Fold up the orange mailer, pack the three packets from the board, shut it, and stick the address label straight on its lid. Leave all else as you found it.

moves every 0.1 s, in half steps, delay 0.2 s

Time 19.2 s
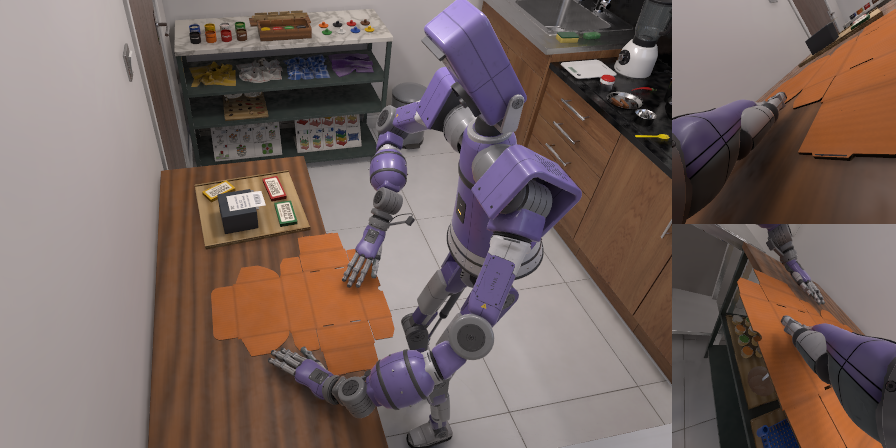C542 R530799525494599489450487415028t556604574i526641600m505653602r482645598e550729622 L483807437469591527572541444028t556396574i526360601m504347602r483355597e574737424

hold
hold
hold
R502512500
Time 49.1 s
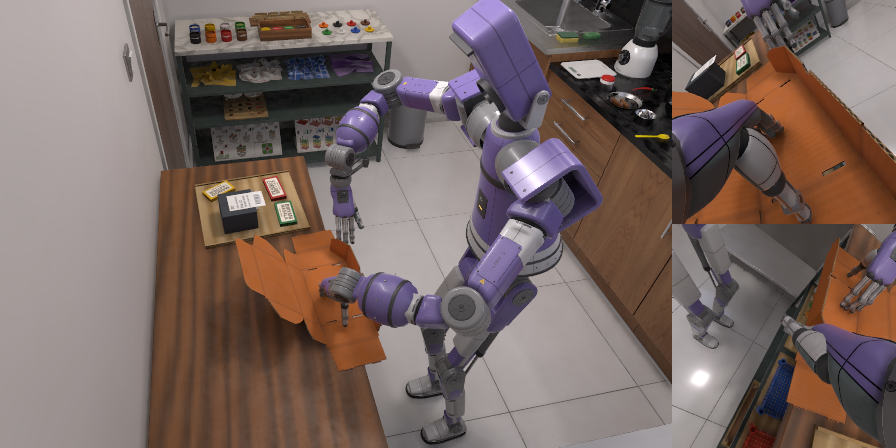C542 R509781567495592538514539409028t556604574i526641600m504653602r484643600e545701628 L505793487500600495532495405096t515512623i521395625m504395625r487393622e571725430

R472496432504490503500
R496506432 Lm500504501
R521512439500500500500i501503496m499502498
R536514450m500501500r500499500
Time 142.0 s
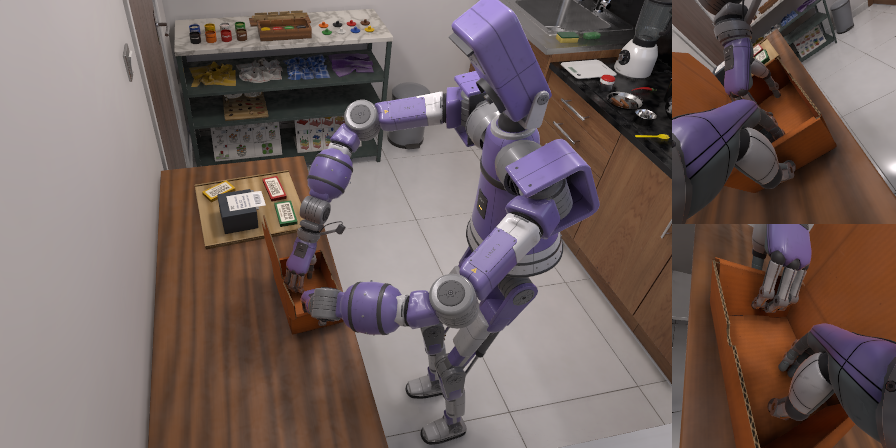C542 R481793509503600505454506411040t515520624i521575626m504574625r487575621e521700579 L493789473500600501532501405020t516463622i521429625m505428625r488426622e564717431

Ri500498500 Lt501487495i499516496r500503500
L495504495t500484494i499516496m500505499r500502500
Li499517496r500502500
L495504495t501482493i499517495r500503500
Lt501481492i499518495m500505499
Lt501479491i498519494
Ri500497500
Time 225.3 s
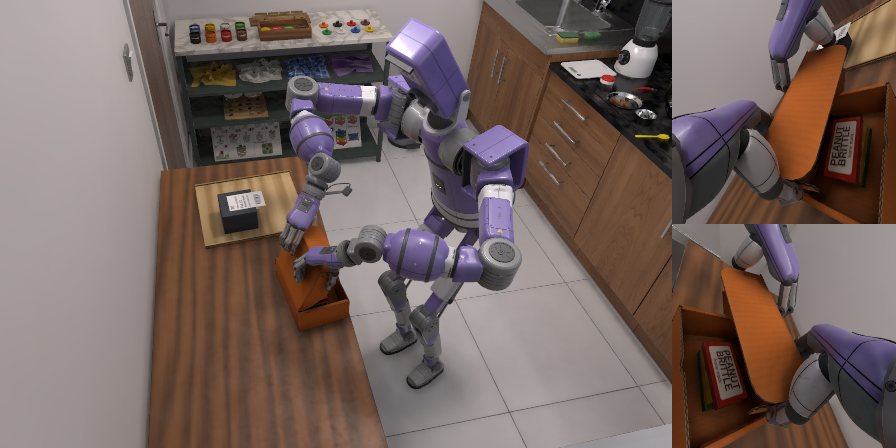C542 R477760516478597492460483410058t513510624i521586625m504581625r488578621e476701613 L489760483477597492589517458062t514492624i521413625m504416625r487420622e595719459

Lt501490500m500502500
Lt501494500i500505500m500501500r500501500
R500504502502498500500t501501500 Lt501498500i500504500
L498504500t501499500i500503500
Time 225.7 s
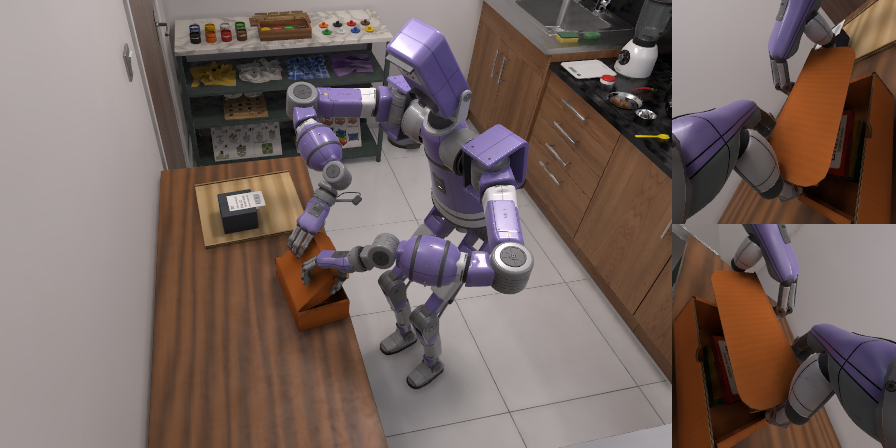C542 R481765518467593487463474411059t514510624i521587625m504581625r488578621e476704612 L493765484466593488587526457057t514488624i521413625m504418625r487420622e601721459

R500504502502502498500i500498500 Lt501500500i501502500m500499500
R502496511502510490500i500499500 L502504498
R502488523501520482500t500499500i500501500r500501500 L507504497
R503482529502526478500t500498500m500502500r500502500 Lt501499500i500502500
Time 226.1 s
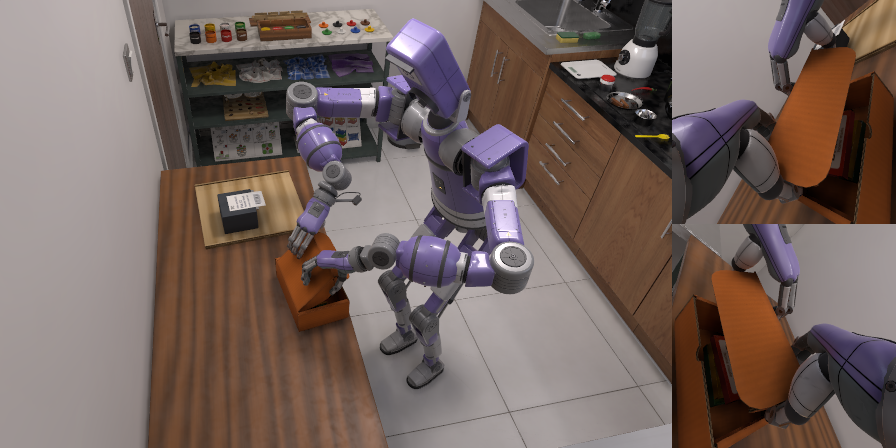C542 R481765518467594487463475411059t514510624i521587625m504581625r488578621e476705612 L493765484466593488586526457059t514489624i520413625m504418625r487421622e601721459

R504480525502526476500t500497500i500502500m500503500r500503500 L502502498
R505482517502528478500t500495500i500505500m500507500r500508500
R506484509504530480500i500503500m500506500r500510500
R509486504504530480500t501497500i501500500m500505500e504484476
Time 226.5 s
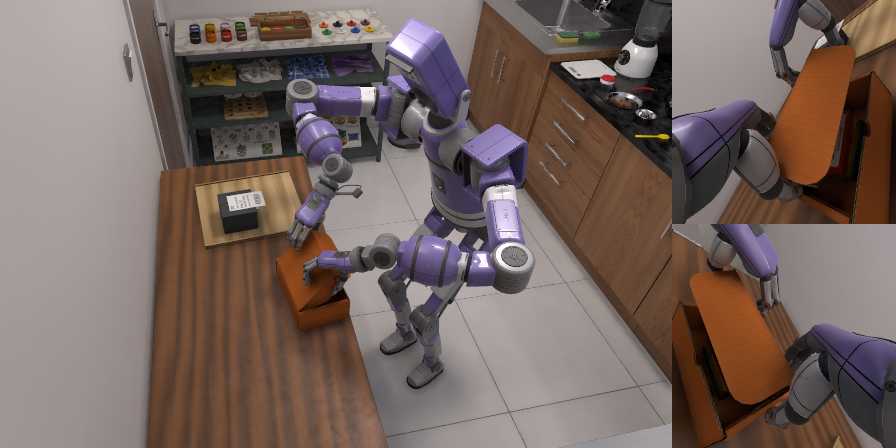C542 R482762523479598493445482418062t514508624i521588625m504583625r488580621e476703615 L494765484466593488587526457060t514489624i521412625m504418625r487421622e602721459

R512484500503528482500i500498500
R511486498505530483500 Lt501500500
R512488492505530483500
R514490478505526485500
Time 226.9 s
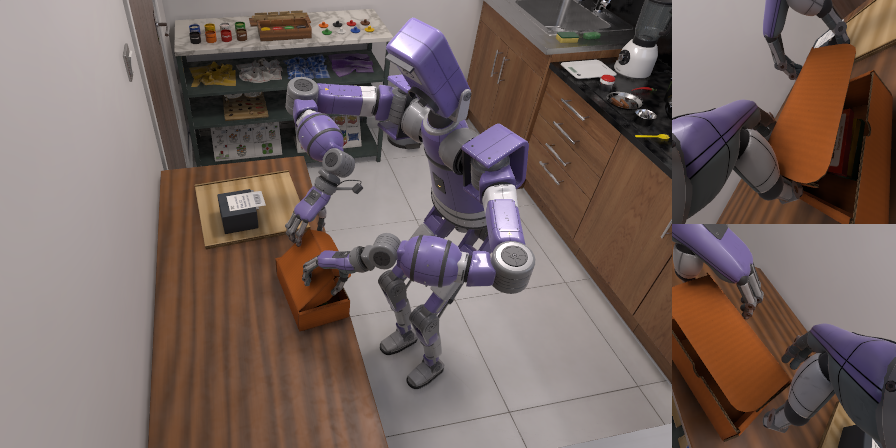C542 R484759524493600498427493432070t514504624i521590625m504589625r488589621e477700612 L494765484466593487587525457060t514490624i520412625m504418625r487421622e602720459

R516496466504522489500
R517504452503518492500
R514512444503512494500e517502432
R506530446500506500500
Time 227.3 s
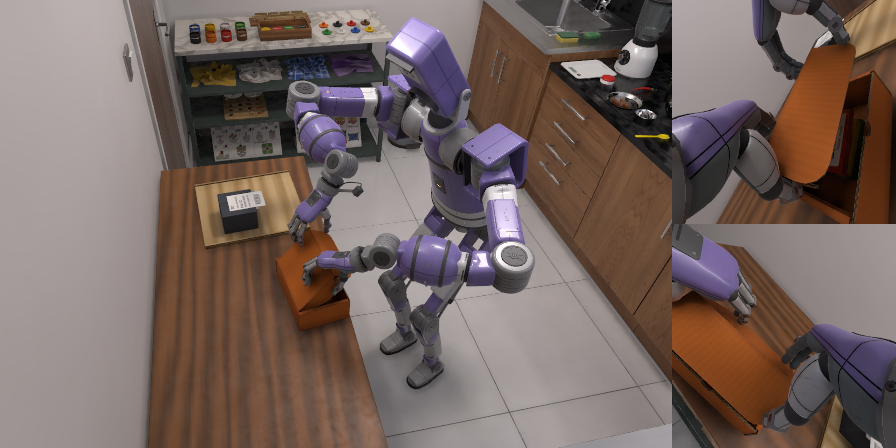C542 R488757521504600502415504447070t515504624i521589625m504589625r488590621e478699603 L494765484466593487587525457061t514490624i520412625m504418625r487421622e602721459

R495540458497502506500
R494528477
Rt501502501 L500500500
R500504500t501503501
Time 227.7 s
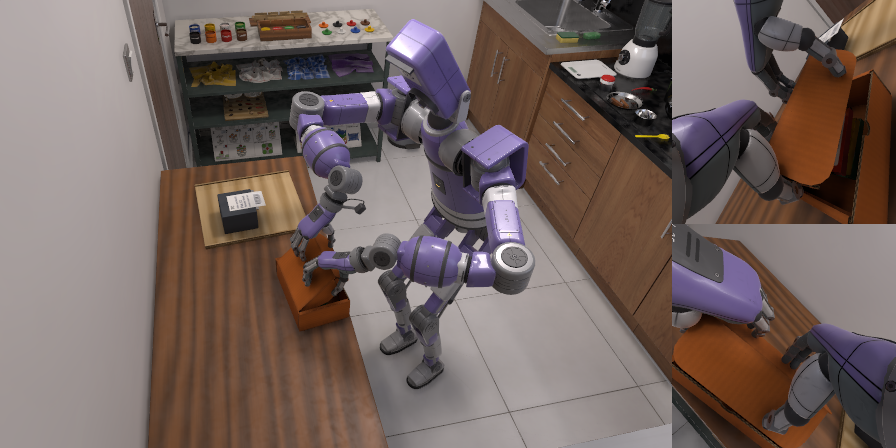C542 R489762510505600502412505452072t514502624i521590625m504589625r488590621e481702591 L494766484467593487587525457061t514490624i520412625m504418625r487421622e602721459

Rt502504501i501499501
hold
Rt502504501
R502504500500500502500t501504500i500497500m500499500r500496500
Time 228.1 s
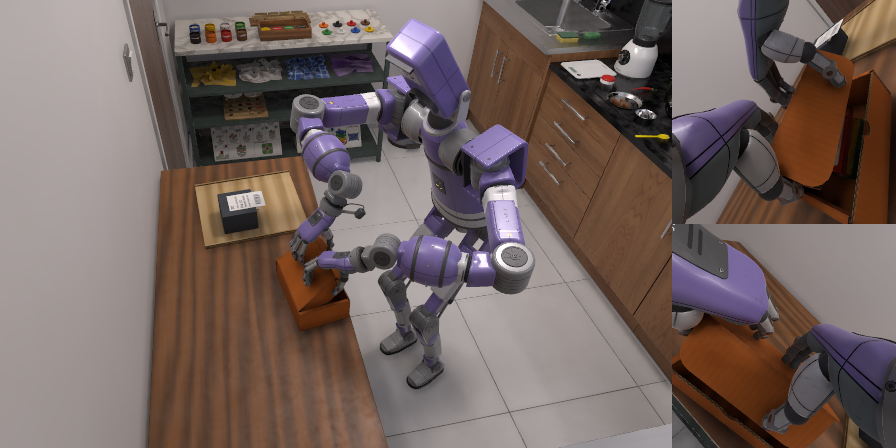C542 R489764509504600501412504452072t514503624i521590625m504589625r488590621e481703590 L494766484467593487587525457061t514491624i520413625m504418625r487421622e602721459

R502514498496502509500t500508500i500495500m500498500r500495500 L499492492501504492500
R504528499492506521500t500507500 L501480482505508485500
R508536501491506529500m500498500r500497500 L504472480506510479500t501500500i500502500m500498500r500494500
R513538504491502529500t502505500 L509472485507512475500
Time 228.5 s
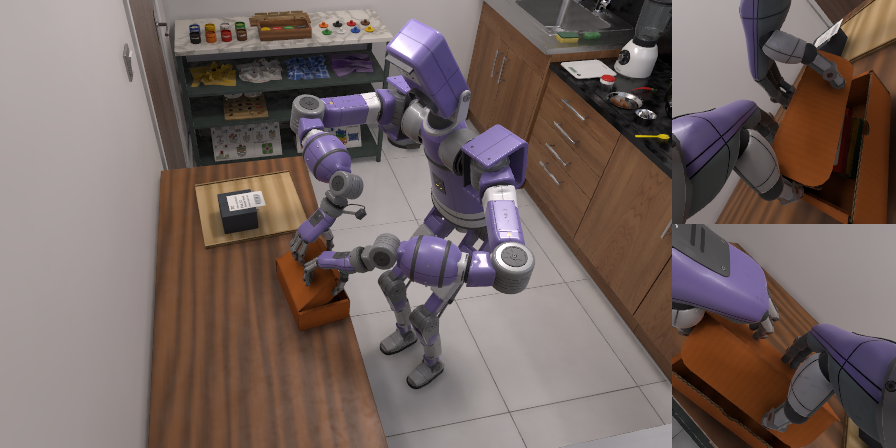C542 R489764509502600501412502453071t515504625i521590626m504589625r488588621e481703590 L494766484467594487587525457061t514491624i520414625m504418625r487421622e601720459

R511528504492500519500t502504500e507510483 L510474492507512473500
Rt502502500i500499500 L511476498507514471500
Rt501500500 L514482503507514473500
Rt501499500i500501500m500500501 L516488503506512477500
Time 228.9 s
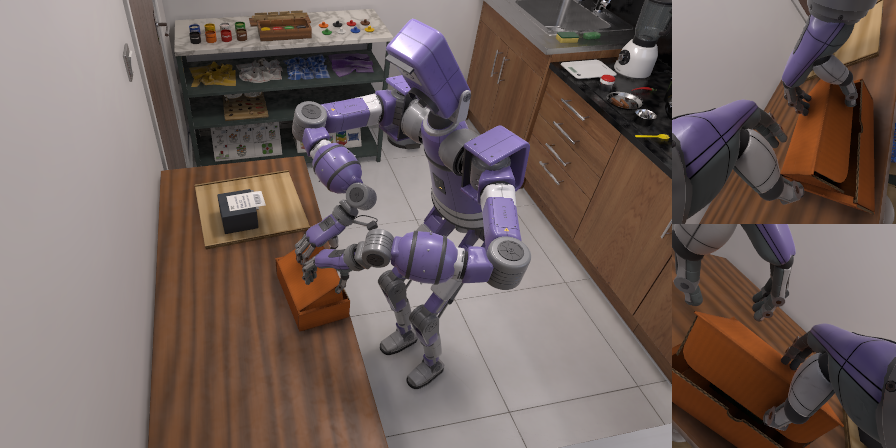C542 R490770509483598493412481456066t515507624i521587625m504588625r488584621e483706586 L497760481484599495586511450060t515491624i521416625m504416625r487415622e597716459

L518502503504506487500
Rm500501500 L517514505
Rt500501500 L513518504500500498500
hold
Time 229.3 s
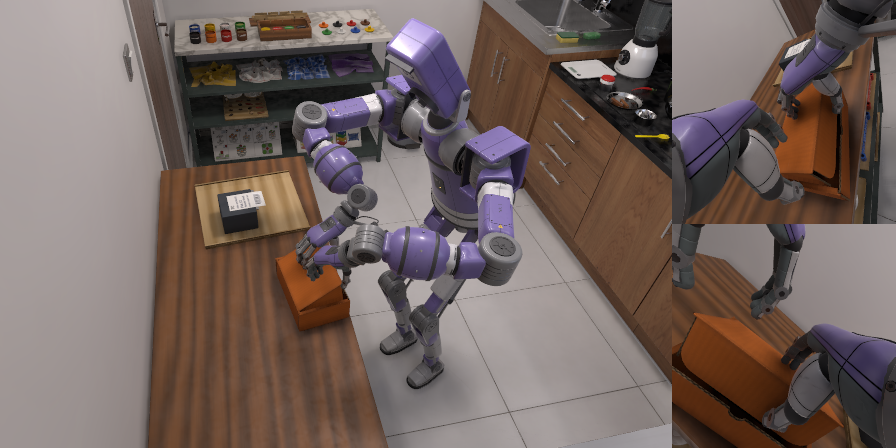C542 R490770509482598493412481456069t515504624i521588625m504588625r488584621e483706585 L500757482499600500583501444060t515491624i521416625m504416625r487415622e592714459

Rt500501500
hold
Rt500501500
L504506501
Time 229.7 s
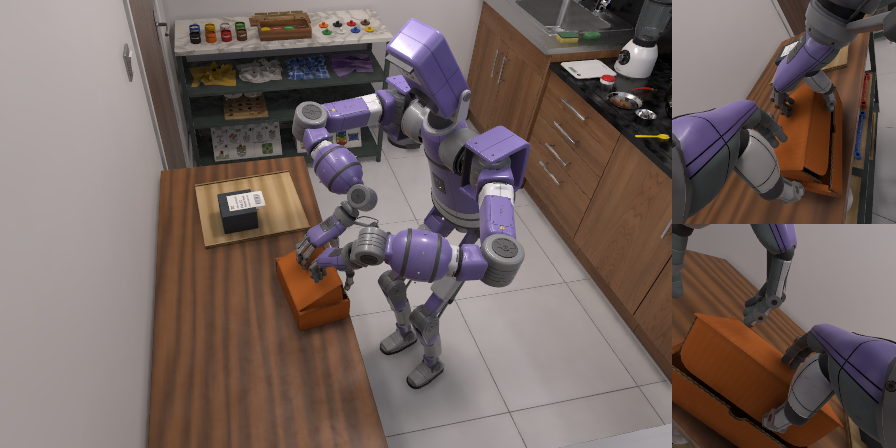C542 R490770509482598493412481456070t515503624i521589625m504589625r488584621e483706585 L502759482500600500583500444060t515491624i521416625m504416625r487415622e594715459

Rt500501500 L508516503
L511522504
L511522504
L511520504
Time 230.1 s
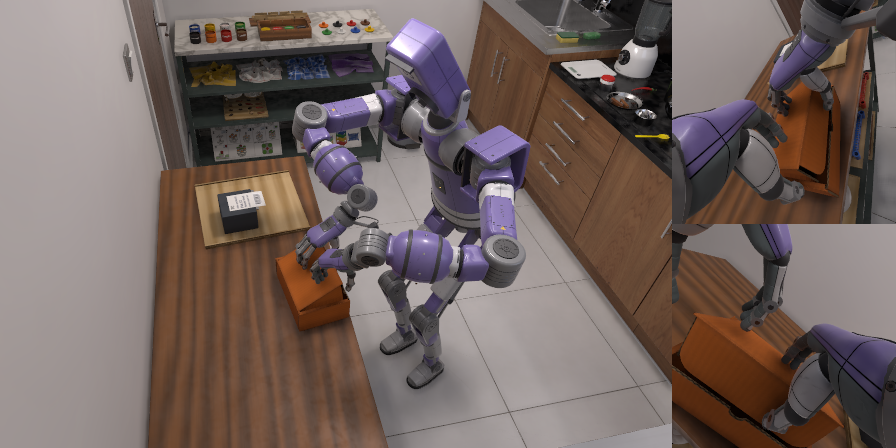C542 R490770509482598493412481456071t515503624i521589625m504589625r488584621e483706585 L503761483500600500583500444060t515491624i521416625m504416625r487415622e594716459

L510522502
L508518501
Ri500501500m500501500r500506500 Li501501501
Rt500504500
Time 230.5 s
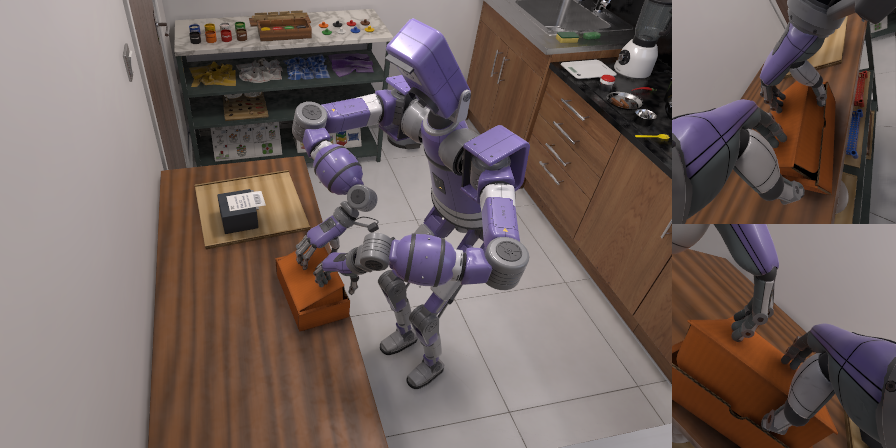C542 R490771509483598493412481456072t515502624i521588625m504589625r488584621e483706586 L505765484500600500583500444060t515491624i520415625m504416625r487415622e597717459

Rt500504501
R498498500t500505501 Li501501500
R505476507503500496500
R513448519504500491500t501506500
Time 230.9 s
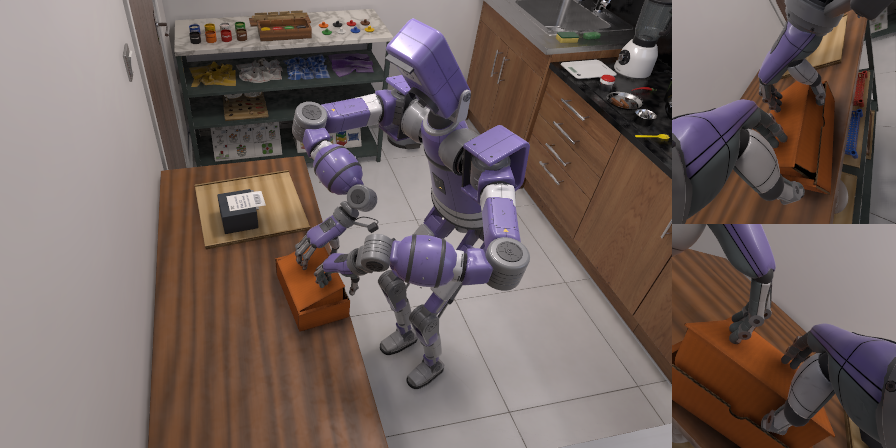C542 R490771509483598493412481456073t515501624i521589625m504590625r488589621e483706586 L506766484499600500583501444061t515491624i521415626m504416625r487415622e597718459

R508440546506490487500t500505500 L504514503i501502500
R494452576507476483500t500500499e471462602 L509528506e506500499
R484460599510468481500t500498500e471468637 L509536506
R481466604509466483500t500497500e481480647 L508532503
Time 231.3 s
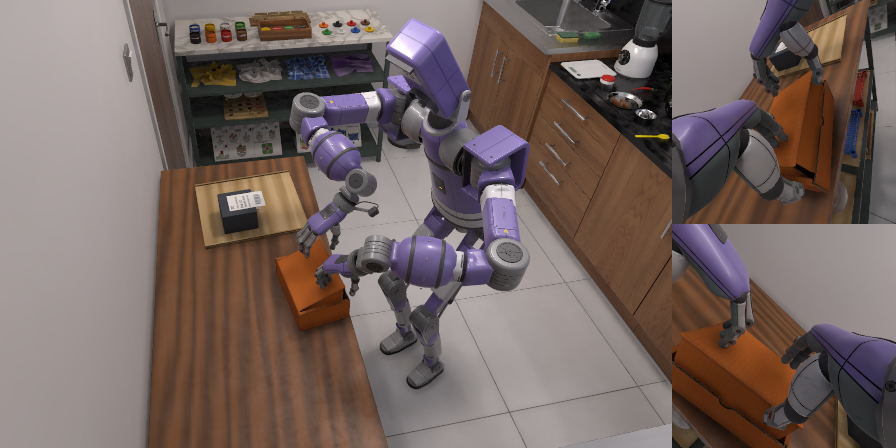C542 R492761516489599496413489451067t515507624i521589625m504590625r488590621e481701591 L506767484500600500583501444061t515491624i521415625m504416625r487415622e597718459

R489476571506476489500e493488602 L506528501
R497492530e501492541 L506526501
Re501496506 L504524499
L502522498
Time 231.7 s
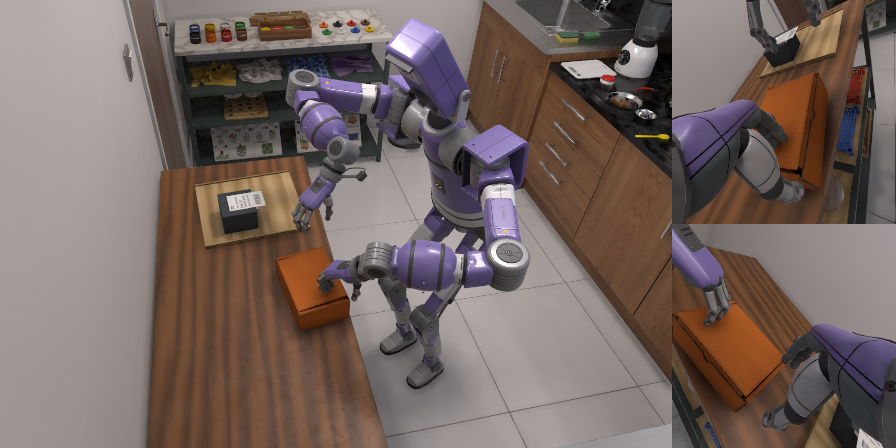C542 R489755533499600499424499435070t515504624i521589625m504590625r488590621e477697617 L508773485500600500583500444060t515491624i521416625m504416625r487415622e599719459

L500512500
Li499499500
Lm500500501
hold
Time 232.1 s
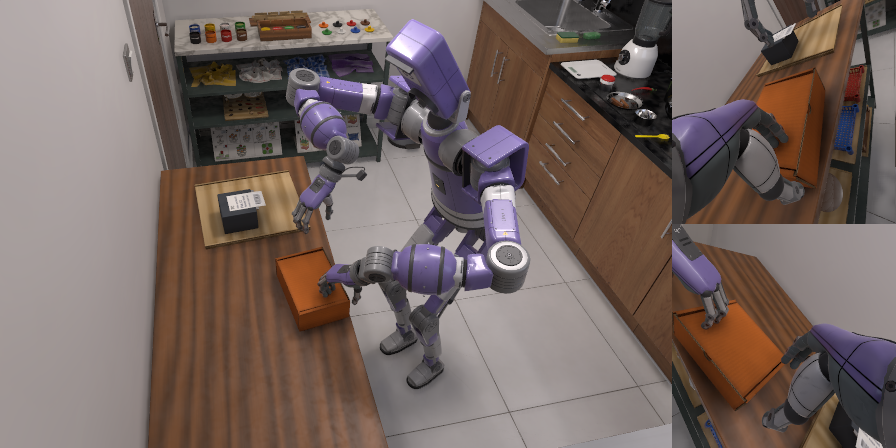C542 R489755533500600500424500435070t515504624i521589625m504590625r488590621e477696618 L508776485499600500583501444059t515491624i522417625m504416625r487415622e599720459

hold
R500496500e500506500 L500502500
R498484498e497524504 L498488500i500499500e501510506
R498466498e499530506 L498470500500500500500e502512511
R500454502500500500500e503524507 L498452498498500502500e504502513
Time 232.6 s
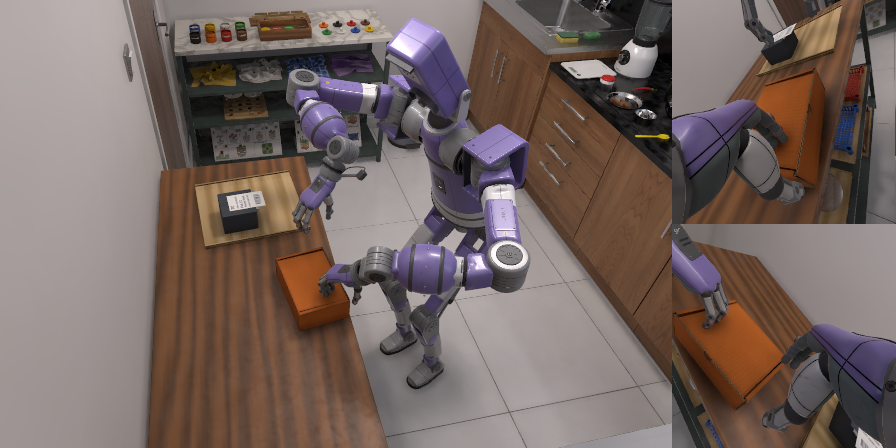C542 R489754533499600500424500435070t515504624i521589625m504590625r488590621e477697618 L508776485500600500583500444060t515491624i521416625m504416625r487415622e599720459

R500436502498500502500e509510506 L498432498e503486515
R500446500e511498504 L500444500e501480516
R500450500500500502500e516490503 L500450500500500500500e501474516
R500460500e518486503 L500460500e501472518
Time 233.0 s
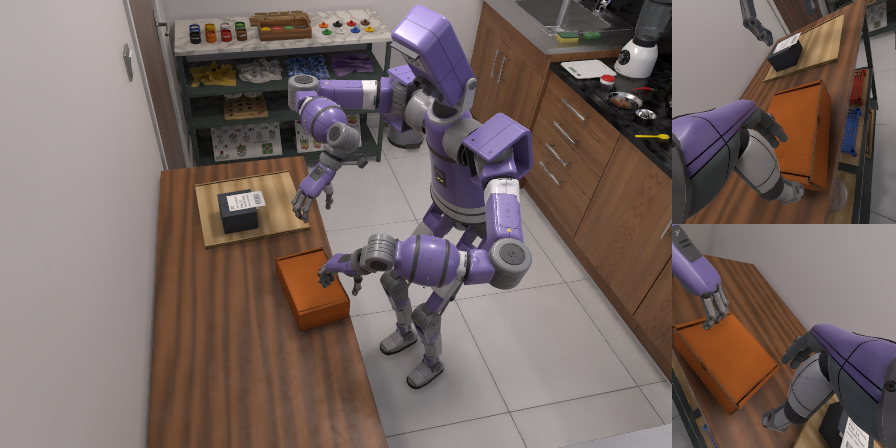C542 R489743533499600499424499435070t515504624i521589625m504590625r488590621e477701619 L508765484498600499582501443060t515491624i521415625m504416626r487415622e600720461

R500456500e522486504 L500456500e500472520
R502460500e524488504 L500460502e500476522
R500464500e528494505 L500464502e499478526
R500478500500500498500e531500506 L502478502e499484530
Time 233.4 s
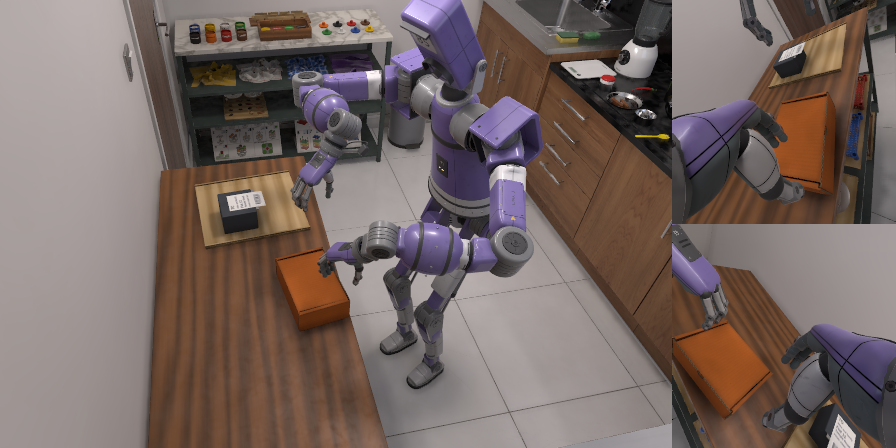C542 R489734533498600499424498435070t515504624i521589625m504590625r488590621e481698620 L508755484498600499582501443060t515491624i521415625m504416626r487415622e600714465

R500494500501500496500e532514504 L502496500502500498500e496496532
R500510500e520526500 L502510500503500496500e494510523
R500512500502500498500e507522497 L502512500
hold
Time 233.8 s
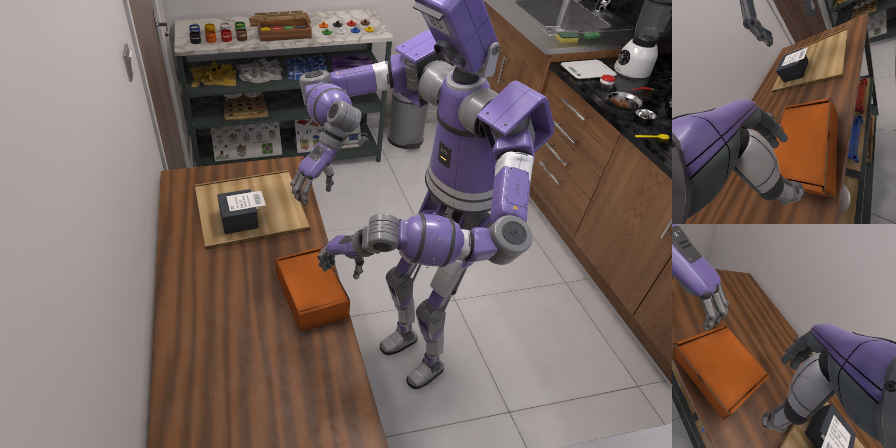C542 R489730533500600500424500435070t515504624i521589625m504590625r488590621e487698621 L508751485499600500582501443060t515491624i521415625m504416626r487415622e600711471

hold
hold
R484514521502508513500t500505500i500495500m500495500r500494500 L539504487500490500500t500494500i500505500m500505500r500505500
R468530543502516525500t500511500i500489500m500489500r500489500 L576508473500480500500
